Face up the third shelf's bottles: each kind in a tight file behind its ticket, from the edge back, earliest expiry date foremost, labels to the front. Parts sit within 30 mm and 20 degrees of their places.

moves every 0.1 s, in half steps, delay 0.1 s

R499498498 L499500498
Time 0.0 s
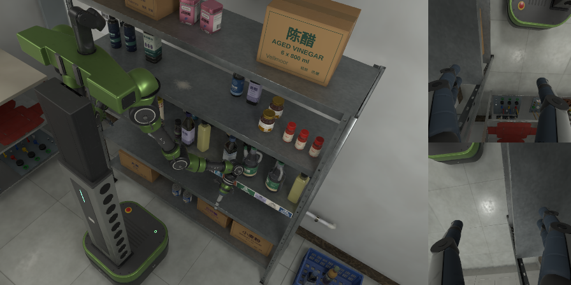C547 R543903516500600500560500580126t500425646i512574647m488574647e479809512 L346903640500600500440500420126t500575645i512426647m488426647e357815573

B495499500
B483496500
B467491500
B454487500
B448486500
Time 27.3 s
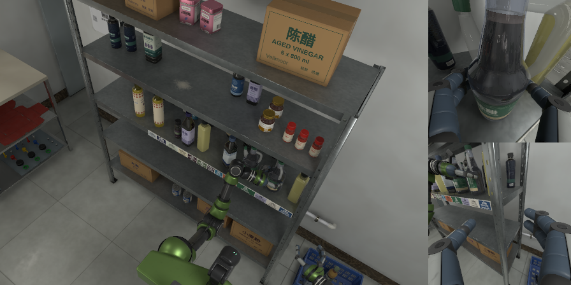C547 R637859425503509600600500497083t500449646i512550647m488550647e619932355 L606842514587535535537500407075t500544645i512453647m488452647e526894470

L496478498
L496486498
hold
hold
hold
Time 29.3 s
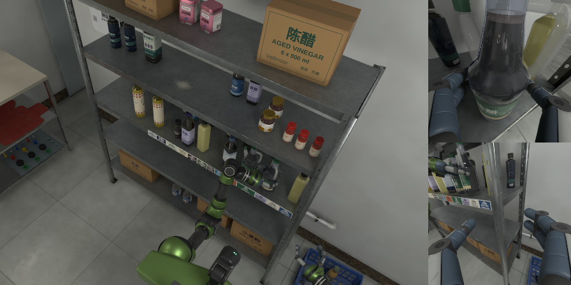C547 R637859425503509600600500497083t500449646i512550647m488550647e618932355 L597838511587534535538500407075t500544645i512453647m488452647e522895472

L396494437
L394490426
L400484417500504500500
L421470409500508500500
L444452400500512500500
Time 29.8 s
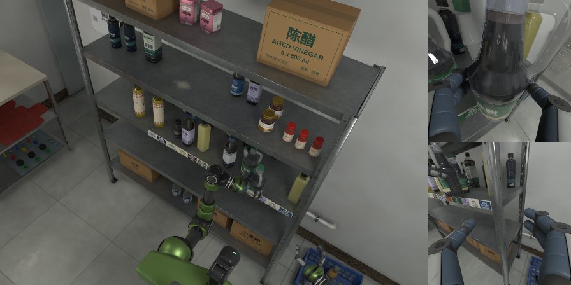C547 R637859425502509600600500497083t500449646i512550647m488550647e618932355 L574837496588534534536500407075t500544645i512453647m488452647e510901473

L466434393500514500500
L480424386500516500500
L486418385500518500500
L489416382500520500500
L489416385500520500500
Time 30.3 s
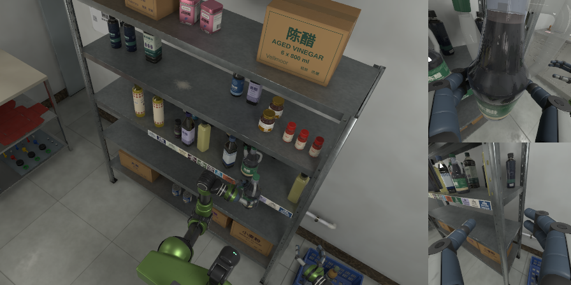C547 R637859425503509600600500497083t500449646i512550647m488550647e618932355 L568826475590534526528500404075t500544645i512453647m488452647e513892478

L489416385502518499500
L489416385502518499500
L488416383501518497500
L488418383499520498500
L487418386499520498500
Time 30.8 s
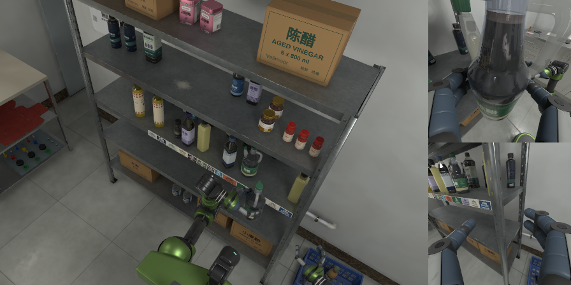C547 R637859425503509600600500497083t500449646i512550647m488550647e618932355 L566809451593534514514501401075t500544645i512453647m488452647e522871482

L487418386500518500500
L489418385500518500500
L489418385500518500500
L489418385500518500500
L488420391500518500500
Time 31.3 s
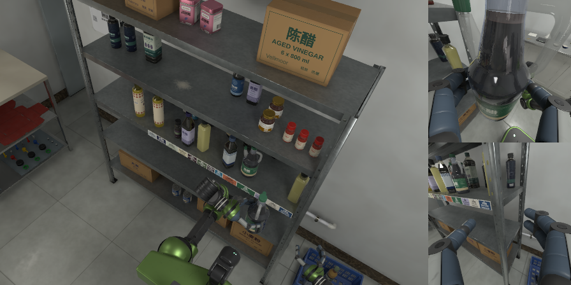C547 R637859425503509600600500497083t500449646i512550647m488550647e618932355 L564792426594534501501500400075t500544645i512453647m488452647e535847478

L487424396501516497500
L488440417501514497500
L492456441501510497500
L493474468
hold
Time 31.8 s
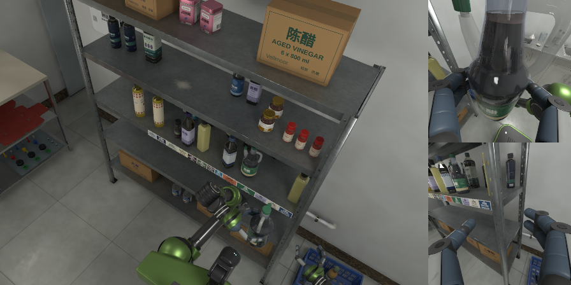C547 R637859425503509600600500497083t500449646i512550647m488550647e618932355 L563778405593534490489500401075t500544645i512453647m488452647e549827463

hold
hold
hold
hold
hold
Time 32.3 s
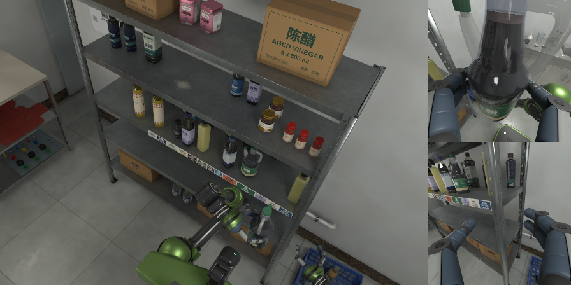C547 R637859425503509600600500497083t500449646i512550647m488550647e618932355 L563777404594534490489500401075t500544645i512453647m488452647e549827462

L494498499
hold
hold
hold
L500510507500498500500
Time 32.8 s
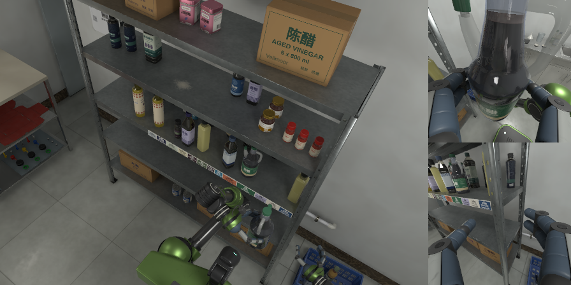C547 R637859425503509600600500497083t500449646i512550647m488550647e618932355 L563777404594534490489500401075t500544645i512453647m488452647e549827463

L507524517500496500500
L517550537500492500500
L524572551500488500500
L530590564500484500500
L534600569500482500500
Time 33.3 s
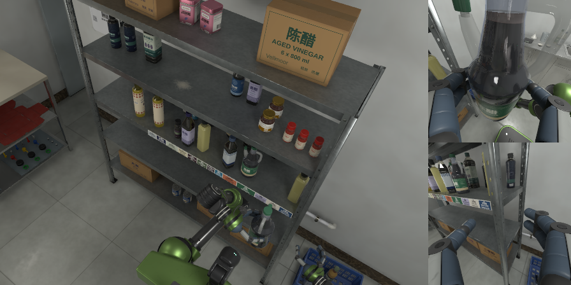C547 R637859425503509600600500497083t500449646i512550647m488550647e618932355 L565785409594534493493500400075t500544645i512453647m488452647e548836465

L535602571500482500500
L535604571500482500500
L534602573501480502500
L535602575501478502500
L536600577501476502500
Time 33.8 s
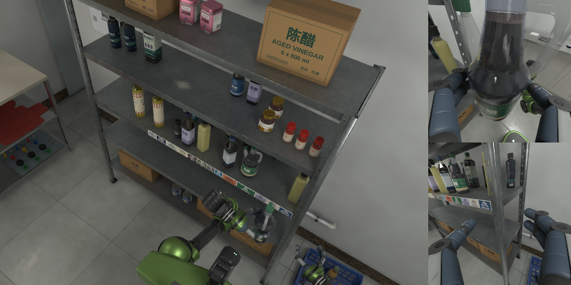C547 R637859425503509600600500497083t500449646i512550647m488550647e618932355 L575809427594534507508500400075t500544645i512453647m488452647e545871467

L536598577500476500500
L535598578500476500500
L535598578500476500500
L535598578500476500500
L535598575500474500500
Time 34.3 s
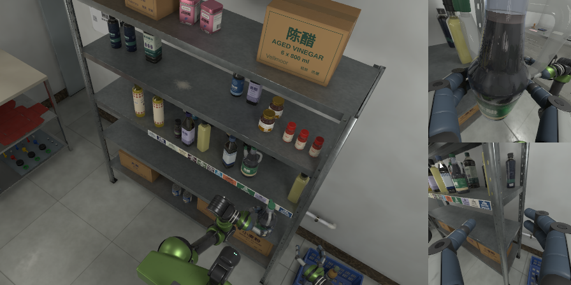C547 R637859425503509600600500497083t500449646i512550647m488550647e618932355 L582829443591534522523500403075t500544645i512453647m488452647e539894461

L533600572500474500500
L531604568500472500500
L526608564500472500500
L522612559500472500500
L522614555500470500500
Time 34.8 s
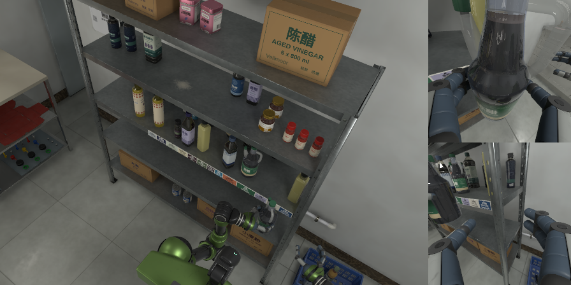C547 R637859425503509600600500497083t500449646i512550647m488550647e618932355 L590852459585535539542500409075t500544645i512453647m488452647e528918446

L521614553502470499500
L518616548502468499500
L510616541502466499500
L498618526500462500500
L487620513502460499500
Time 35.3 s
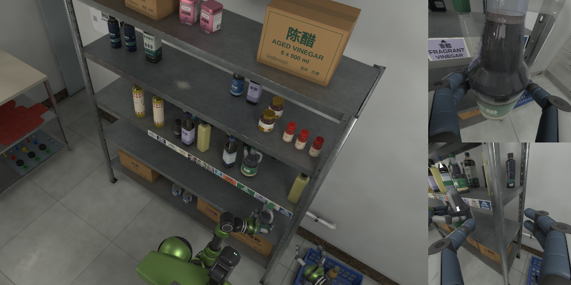C547 R637859425503509600600500497083t500449646i512550647m488550647e618932355 L594881472573535559563500423075t500544645i512453647m488452647e509938422

L481622503502458499500
L479622502502456499500
L487622509501458497500
L493622519501462497500
L505612533501468497500
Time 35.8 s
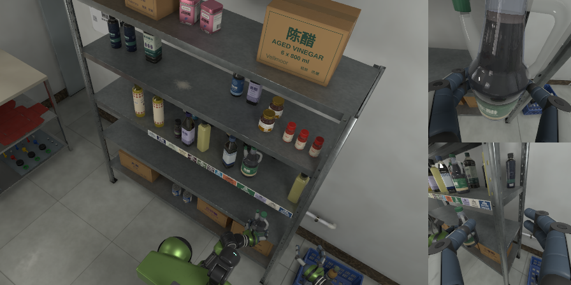C547 R637859425503509600600500497083t500449646i512550647m488550647e618932355 L591906475553535577582501443075t500544645i512453647m488452647e493943406

L513598549500474500500
L526568569500482500500
L536540587500490500500
L538514594
L538500590
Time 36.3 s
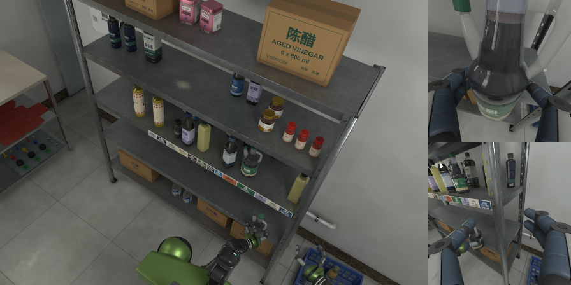C547 R637859425503509600600500497083t500449646i512550647m488550647e618932355 L595926486538535586591500459075t500544645i512453647m488452647e491944404

L532494577
L527492566
L523494557
L520498549
L516506539
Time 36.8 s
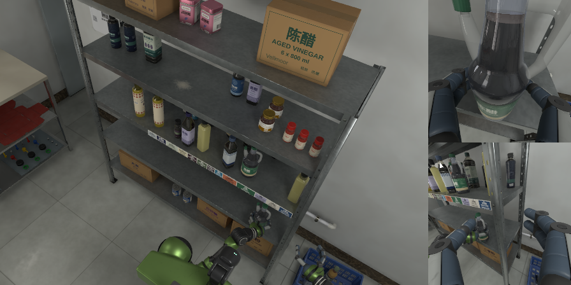C547 R637859425503509600600500497083t500449646i512550647m488550647e618932355 L602927505538535586591500460075t500544645i512453647m488452647e503941415

L513514530
L508518519
L504516509
L501508504
L498502501
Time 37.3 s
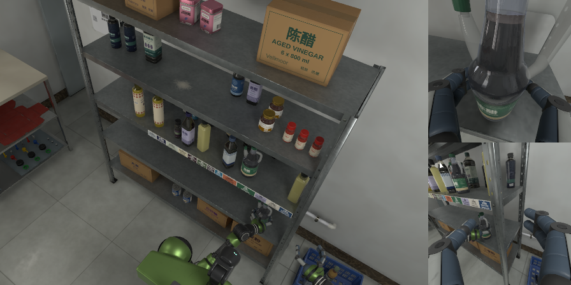C547 R637859425503509600600500497083t500449646i512550647m488550647e618932355 L605931510538535586591500460075t500544645i512453647m488452647e504940417

hold
L497502499t500471495i500524497m500524497
Lt500490500i500508500m500508500
Lt500501500i500499500m500499500
Lt500502500i500498500m500498500
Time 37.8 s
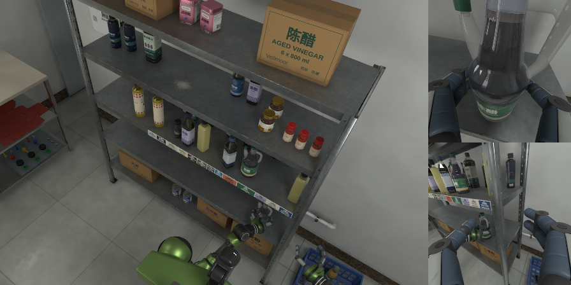C547 R637859425503509600600500497083t500449646i512550647m488550647e618932355 L605932510538534586591500459077t500546645i512452647m488451647e504940417

Lt500502499i500497500m500497500
Lt500502500i500497500m500497500
Lt500513500i500488500m500488500
Lt500517500i500488500m500488500
Lt500512501i500492500m500492500
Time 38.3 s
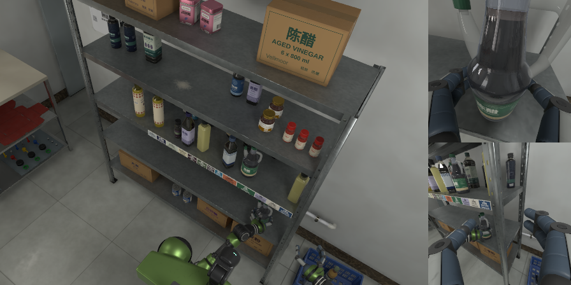C547 R637859425503509600600500497083t500449646i512550647m488550647e618932355 L605932510538535586591500460088t500552645i512446647m488446647e504940417

Lt500504501i500499500m500499500
Lt500499501
Lt500498500
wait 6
L500496500
hold
hold
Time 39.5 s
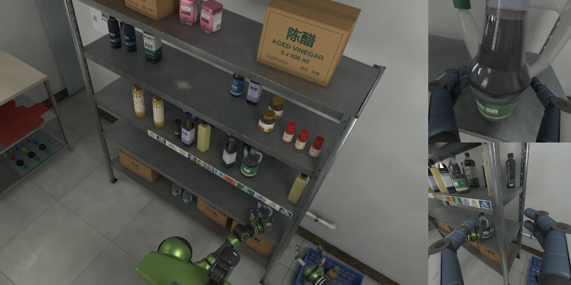C547 R637859425503509600600500497083t500449646i512550647m488550647e618932355 L605932510538535586591500460106t500562645i512439647m488439647e504940417

hold
L493498490
L488498479
L481498460
L474498443
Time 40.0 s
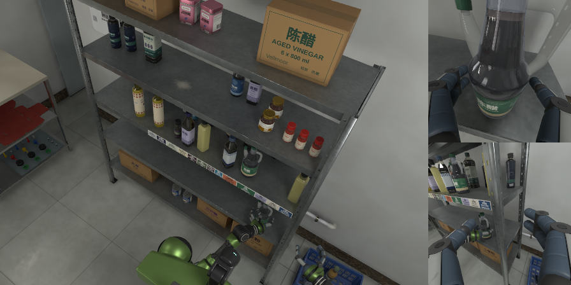C547 R637859425503509600600500497083t500449646i512550647m488550647e618932355 L604932508538535586591500460106t500562645i512439647m488439647e504940417

L466498427
L462496417
L462486413
L465470415500504500500
L478438431502512499500
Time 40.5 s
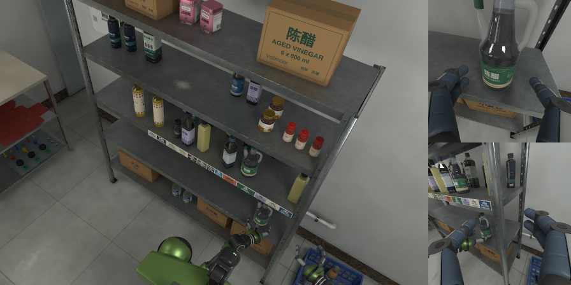C547 R637859425503509600600500497083t500449646i512550647m488550647e618932355 L597931492538535586591500459106t500562645i512439647m488439647e495943408

L491408451499520498500t500496500i500503500m500503500
L503382472499526498500t500488500i500511500m500511500
L510370482500528500500t500488500i500511500m500511500
L512362485502530499500t500488500i500511500m500511500
L512360485500530500500t500488500i500511500m500511500
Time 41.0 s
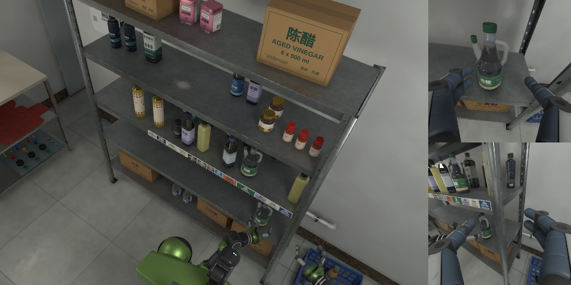C547 R637859425503509600600500497083t500449646i512550647m488550647e618932355 L597910483551535579584500446086t500551645i512449647m488448647e496943408

L512360485500530500500t500488500i500511500m500511500
L513362487500528500500t500488500i500511500m500512500
L513362487500528500500t500488500i500512500m500512500
L511362488500530500500t500488500i500512500m500512500
L511364488500530500500t500488500i500512500m500512500
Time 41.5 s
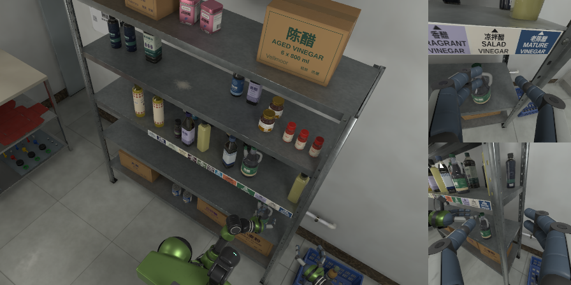C547 R637859425503509600600500497083t500449646i512550647m488550647e618932355 L600880480567534566570500429053t500534646i512464647m488464647e514935425

L509374489500528500500t500493500i500513500m500512500
L508400490499520498500t500495500i500506500m500506500
L504430492499514498500t500496500i500506500m500506500
L504460495t500495499i500503499m500503499
L501480497500504500500t500487496i500510497m500510497
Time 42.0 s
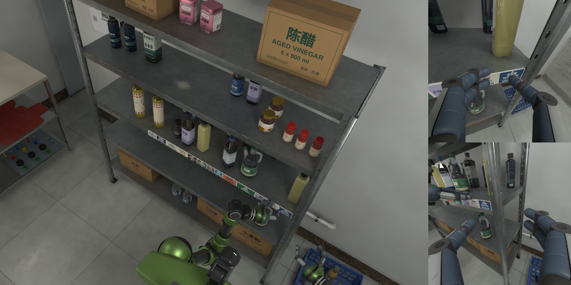C547 R637859425503509600600500497083t500449646i512550647m488550647e618932355 L603858478577534554558499418029t500523646i512477647m488477647e528921442

Lt500499500i500501500m500502500
Lt500503501
Lt500506502
hold
Lm500499500
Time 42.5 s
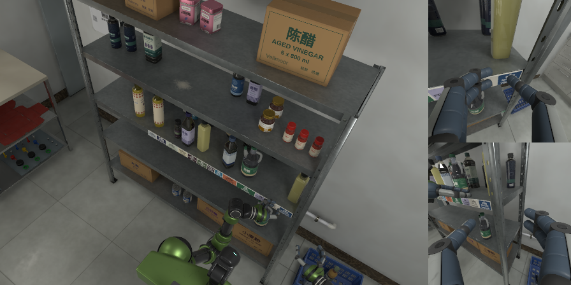C547 R637859425503509600600500497083t500449646i512550647m488550647e618932355 L603857478577534553557500418025t500522645i512479647m488479647e530919443

hold
L505498504
L515500512
L532498522
L545500532
L557498539
L562500543502502499500
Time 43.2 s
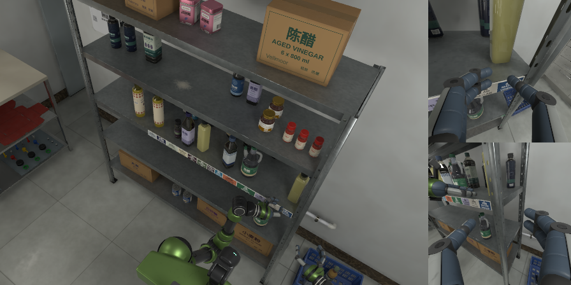C547 R637859425503509600600500497083t500449646i512550647m488550647e618932355 L609857482577535553557500418026t500522645i512479647m488479647e531917444

L561498541
L557500539
L546496534
L537498531
L526498528
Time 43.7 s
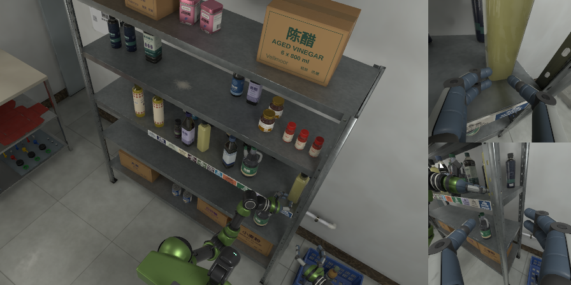C547 R637859425503509600600500497083t500449646i512550647m488550647e618932355 L622857490578534553556500417026t500522645i512479647m488479647e535913446

L520500527
L519498528
L516498528
L516498528
L516498528i500501500
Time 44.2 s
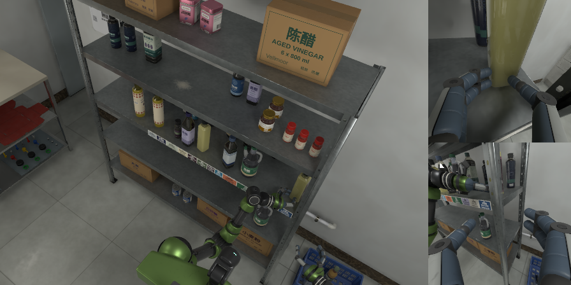C547 R637859425503509600600500497083t500449646i512550647m488550647e618932355 L627857496578534553556500417027t500523646i512479647m488479647e537909449

L517498529
L517498529
L516500528t500499500
L514500524
L510498519
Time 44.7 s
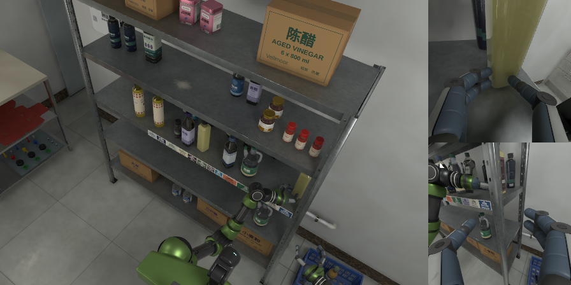C547 R637859425503509600600500497083t500449646i512550647m488550647e618932355 L631857502578534553556500417027t500523646i512479647m488479647e538906451

L507498514t500498500
hold
hold
L493498497
L490498492
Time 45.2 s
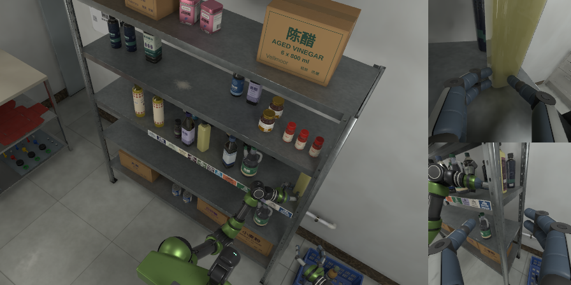C547 R637859425503509600600500497083t500449646i512550647m488550647e618932355 L632857505578534553556500417025t500521646i512479647m488479647e539904452

L481498482
L472498473t500501500
L464498459
L458498451
L454500442
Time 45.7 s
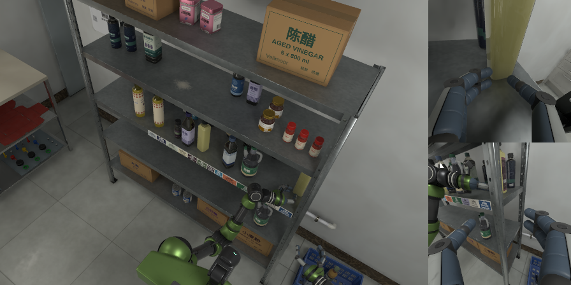C547 R637859425503509600600500497083t500449646i512550647m488550647e618932355 L627857498578534553556500417026t500522646i512479647m488479647e537908450

L452498438
L448498439
L441498443
L437500448
L433498453
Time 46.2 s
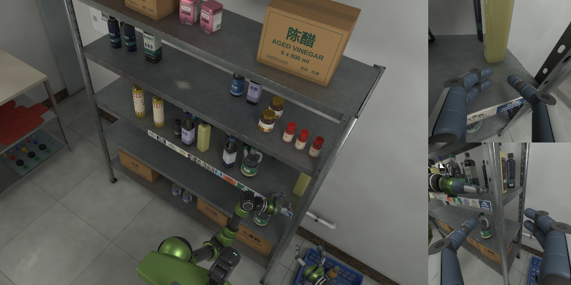C547 R637859425503509600600500497083t500449646i512550647m488550647e618932355 L617857487578534553556500417026t500522646i512479647m488479647e534914446

L435498456
L440498460
L453500469
L467500479
L480498487
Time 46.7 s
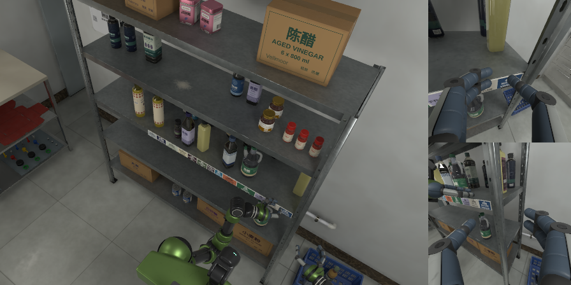C547 R637859425503509600600500497083t500449646i512550647m488550647e618932355 L605857479578534553556500417026t500522646i512479647m488479647e530919444

hold
hold
hold
hold
L489490505t500508500i500492500m500492500
L479476512502498499500t500516500i500483500m500484500
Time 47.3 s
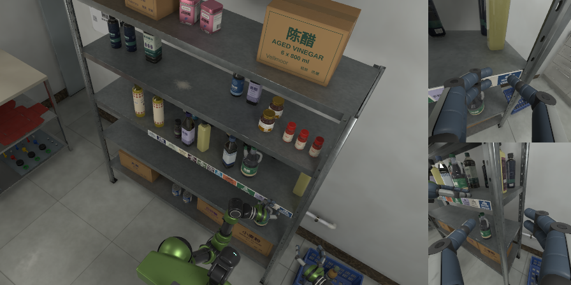C547 R637859425503509600600500497083t500449646i512550647m488550647e618932355 L603857478578534553556500417026t500522646i512479647m488479647e529919443

L459454522502494496500t500523500i500476500m500476500
L446436531504490495500t500523500i500476500m500476500
L432420538504486495500
L425412542506486494500
L422408545506484494500
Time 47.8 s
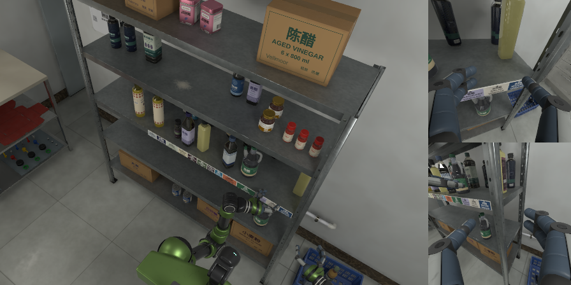C547 R637859425503509600600500497083t500449646i512550647m488550647e618932355 L594845483575531558561500421081t500550646i512451647m488451647e529914451

L430412543506486494500
L457422540504488495500
L494440535502490496500
L545462528
L586480522502496499500
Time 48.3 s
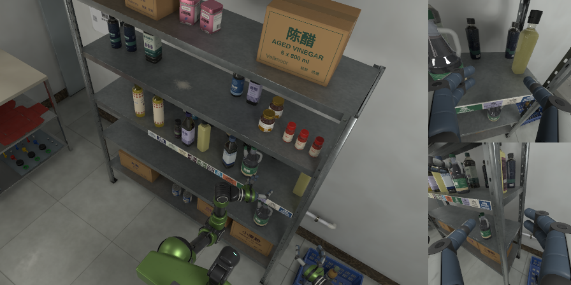C547 R637859425503509600600500497083t500449646i512550647m488550647e618932355 L584829493571526565568500426085t500551646i512450647m488450647e529901464

L614492516
L623496515
L621498513
L611500513
L588500509
